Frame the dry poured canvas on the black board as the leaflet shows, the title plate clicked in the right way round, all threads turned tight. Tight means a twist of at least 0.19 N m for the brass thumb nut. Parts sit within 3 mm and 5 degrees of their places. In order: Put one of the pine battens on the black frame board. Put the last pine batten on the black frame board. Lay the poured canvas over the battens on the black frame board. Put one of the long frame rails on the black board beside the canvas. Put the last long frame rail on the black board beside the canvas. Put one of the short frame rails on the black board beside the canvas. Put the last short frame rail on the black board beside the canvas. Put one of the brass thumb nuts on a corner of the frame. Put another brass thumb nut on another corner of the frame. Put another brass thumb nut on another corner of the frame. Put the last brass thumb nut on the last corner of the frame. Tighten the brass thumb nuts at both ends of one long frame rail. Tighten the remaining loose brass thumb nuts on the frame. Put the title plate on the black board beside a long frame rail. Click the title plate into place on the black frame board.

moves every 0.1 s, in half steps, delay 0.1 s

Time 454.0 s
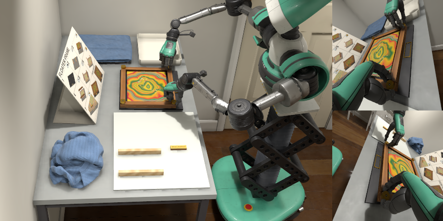C539 R526811728500600499473499404020t515528625i524562626m506564626r490540566l479539560e606736769 L531811654500600500566499425025t515474625i524433625m507434625r490460566l479461559e588752564

R500500502500528500500t502520493i498490496m500492495r500500497l500500497 Lt500495500i500505500m500505500
R500500502500552500500t503526490i497487495m499488494r500500497l501500497 Lt500501500i500505500m499500500
R500500502500566500500t504524491m499489495r500500497 Lt500495498i500502499m500503498
R498500502500570500500r500500497l501501498 Lt501485496i499506498m499508497r500500498l500499498
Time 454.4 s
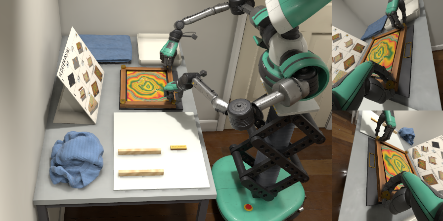C539 R527811728501600499448500414016t511531623i524561625m506564625r490540563l479539557e611735771 L531811655500600500566500425021t515472625i524437626m506436626r490460566l479461559e588752564

R496498503502568502500t509522492m500488495r500500497l500500498 Lt502476492i498510496m499512495r500500497l501500497
R496498503500564502500t512523492r500500497l500500498 Lt503475491i498512495m499513494r500500497l501500497
R498498500500542502500t514522492i498487495r500500497l500500498 Li498513496m500513494r500500497l501500497
R500498500500518500500 Li498512496r500500497
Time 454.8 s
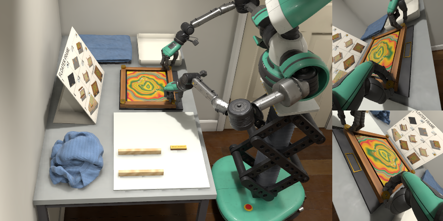C539 R526811728500600499415499447016t507532623i524561625m507564625r490540560l479539554e618733774 L531811654500600500566499425017t515470624i524438625m506438625r490460563l479461556e588752564

Rt516523492r500501498l500501498 Lr500500497l500500498
R500498500 Lr500500497l500500498
R500498500500504500500t517523491
R502498500500524500500i496487495r499501499l500501499 Lt503475491r500499497l500499498
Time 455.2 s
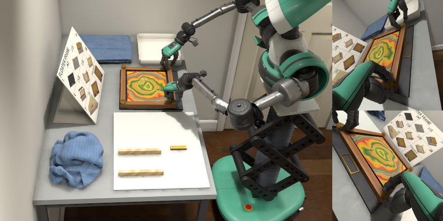C539 R526811729500600500413500450016t509531623i525560625m507563625r491541558l479540552e618733774 L531811654500600499566499425017t515470624i524438625m506438625r491460560l479461554e588752564

R502498498500546500500
R500498500500538500500
R498496500500518500500t508523491r500501499 Lr499499499l500499499
hold
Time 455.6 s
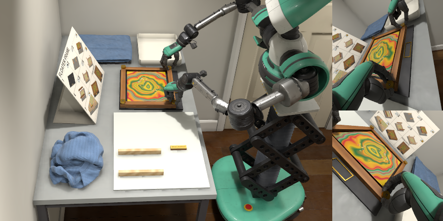C539 R526811728500600499404500471016t516531624i525560625m506564625r490541557l478541551e619733774 L531811654500600500566499425017t515470624i524438625m506438625r491459557l479460552e588752564

hold
R498498502500488500500 Lr500498499l500499499
R498498502500474500500t506518494i497491497m499490496r500501500 Lt503481494i498509497m499509496r500499499
R498498502500468500500t502506499i499497499m500497499 Lt501494498i499503499m500503499r500501500l500500501
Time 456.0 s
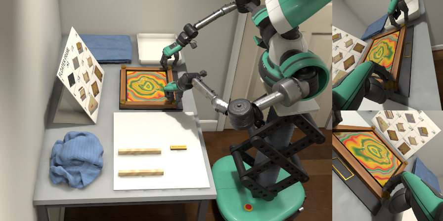C539 R526811728500600500405500468016t516531624i525560625m506564625r490542556l478541551e619733774 L531811654500600500566499425017t515470624i524438625m506438625r490458556l478459551e588752564

R498498502500470500500t499500500i500501500m500501500r500499500 Lt500501500i500499500m500499500r500501501l500501501
R498498502500476502500t498499500m501502500r500499500 Lt500501500
R500498500500482502500t498499500i500501500m500502500 Lt500501500i500498500m500498500
R500498500500490500500t499498500i500502500m500503500 Lt500502500i500498500m500498500
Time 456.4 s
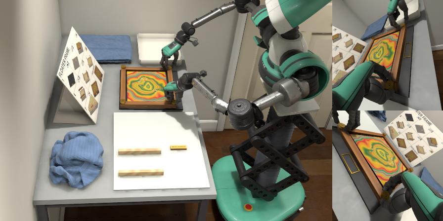C539 R526811728499600500415499448020t517529624i525562625m506565625r490542556l478541551e618733774 L531811655500600500566500425021t515472624i524436625m506436625r490459557l478459552e588752564

R500500500500494500500t499495499i500507499m500505500r500500501l500499501 Lt500505500i500495500m500494500r500500501l501500501
Ri499508499m500504500r500498503l501498503 Lm500495500r500502503l501502503
Rt499497500i499505500r500499506l500498505 Lt500502500r500501506l501501505
Rr500499504
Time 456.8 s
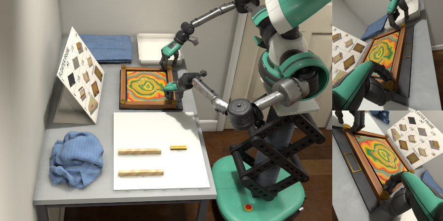C539 R526810729499600500417499444029t516525624i525568625m506569625r490541558l478540552e618733774 L531811655500600500566499425030t514476624i524432625m506431625r490459558l478460553e588752564

Rr500500503l500500502 Lr500501503l501501503
Rr500500502l501500502 L502496500r500500502l500501502
Rr500500502 L502482500r500500502l500500502
Rr500500502 L500468500r500500502
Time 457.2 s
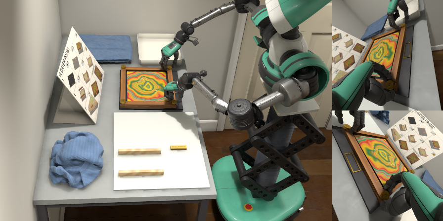C539 R526811728499600500417499444032t515523624i524570625m506570625r490540563l479539557e618733774 L531811655500600500566499425031t514476624i524431625m506430625r490460564l479461558e588752564

Rr500500502l500500502 L500458500r500500502l500500501
Rr500500502 L500456500
L500472500
hold
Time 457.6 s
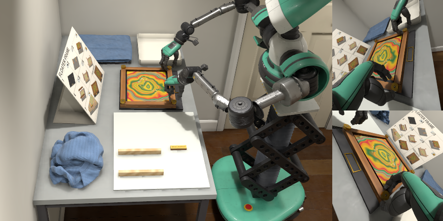C539 R526811728499600500417499444032t515523624i524570625m506570625r490540565l479539559e618733774 L531803655500600500567500425031t514476624i524431625m506430625r490460566l478461559e588749563

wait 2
Lt501501501i500498501m500501500
Lt500509502i498489502m499509494
Lt500521502i496476502m499522478
Lt500529499i496471499m500522463
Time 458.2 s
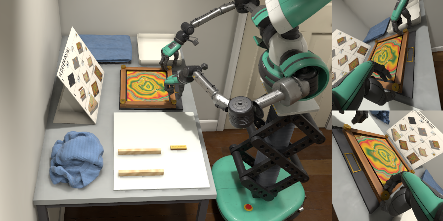C539 R526811728499600500417499444032t515523624i524570625m506570625r490540566l479539559e618733774 L531802655500600500567499425032t515477625i524429626m506431625r490460566l478461559e588749563

Lt500526497i496476496m499515462
Lm500504475
Li496495498m501502490
Lt501503499m501501494
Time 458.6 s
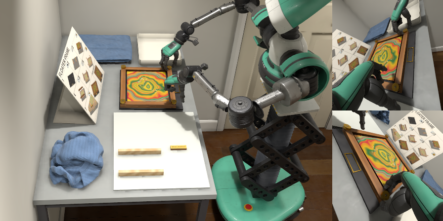C539 R526811728499600500417499444032t515523624i524570625m506570625r490540566l479539559e618733774 L531802655500600500567499425069t515509624i518396624m505456580r490460566l478461559e588749563

hold
R500484500 L502498486500494502500t500491501i499504501m500500497e504492485
R500456500 L504496459501486508500
R502444500500508498500 L507494436504478516500i500504501
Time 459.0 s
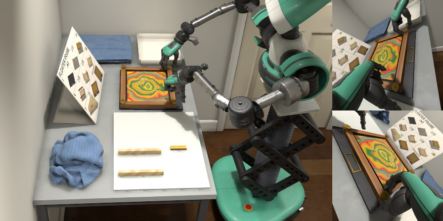C539 R526809728499600500417499444032t515523624i524570625m506570625r490540566l479539559e618733774 L531802654500600500568500426069t515510623i515396624m506457575r490460566l478461559e588748562

R502454500500522498500 L507494426509474517500t500499500i500504501
R500466498500532500500 L507496426509474517500t500494501i500509502m500500499r500500499
R498472498500534500500 L506498428508474515500t501500500i499503500m500499500r500499500
R498474500498534500500 L506498428510472513500t500496500i500502500m501500500
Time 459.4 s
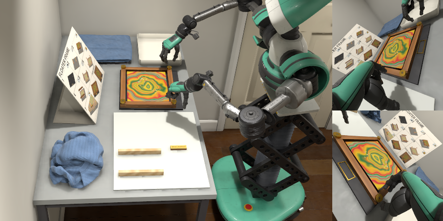C539 R526800728500600500410500457032t515523624i524570625m506570625r490540566l479539559e621731775 L532801639487599503579512440057t515502624i515403626m506457574r490460566l478461559e598750548

R498476500498534500500 L505498426512470510500t500503500i500498499m500500501r500500501
R498476498498536500500 L507500424511470506500e556500455
R496476499498536500500 L507502422512470502500e553494460
R496476499496534501500 L505502422512470498500e549492464
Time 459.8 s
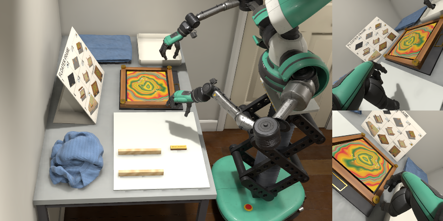C539 R525794728500600498402499482032t515523624i524570625m506570625r490540566l479539559e622731775 L533800623478597508589523460057t515502625i515404626m506456575r490460566l478461559e610752537

R496478499494534501500 L503504423511470492500e544490469
R496478499494534503500 L501502423508472489500
R496480499494534503500 L503506423508474485500
R496478499493532505500 L503508425505474481500
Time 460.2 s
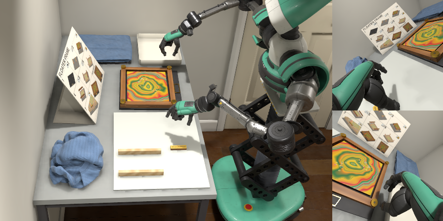C539 R524789728497600495400498508032t515523624i524570625m506570625r490540566l479539559e622731775 L534801606480597511596521483058t515503625i515403625m506456575r490460566l478461559e620749530

R494480499491532505500 L501512425503474479500
R492482499491532507500 L502516429503476479500
R492482497489532510500 L502524433503478479500
R492484497488530512500 L501534449502484484500
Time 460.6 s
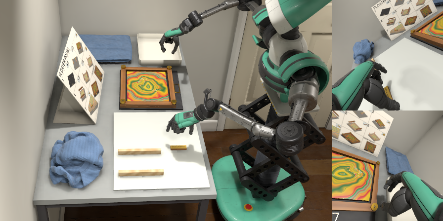C539 R523785728493599490404496529032t515523624i524570625m506570625r490540566l479539559e620731774 L535803592491599513600509500058t515503625i515403625m506456575r490460566l478461559e626746527

R492486497488530512500 L500540472499490492500
R489490496488528514500 L500532488
R487494494488528516500
R487496494488526518500 L500502500
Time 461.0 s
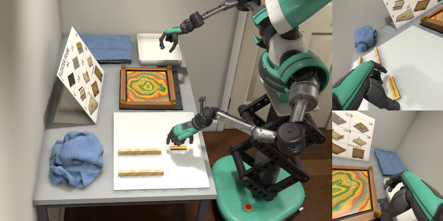C539 R520782727479596484416490553032t515523624i524570625m506570625r490540566l479539559e619731774 L536811583499599513599500511058t515503625i515403625m506456575r490460566l478461559e627747527

R487498494491526522500
R487500494491524524500
R487502494489522524500e485502496 L500500500
R487502494489522524500e481502493
